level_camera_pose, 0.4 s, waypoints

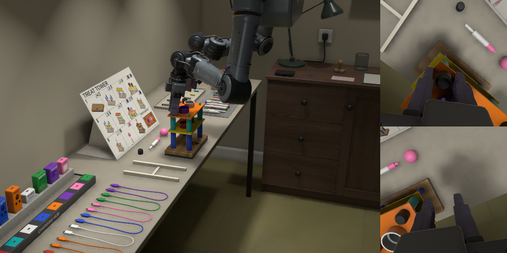R 6 707 2211, -13 99 9, 55 0 83, 30. L -66 736 2001, -17 99 -4, -20 0 98, 31. Base. Camera 926, 0 37 93, 100 0 0
R501677803487599509555500583030 L484684750483599496480500598031 B500500500

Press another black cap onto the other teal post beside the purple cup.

L479677750483599497487500599038
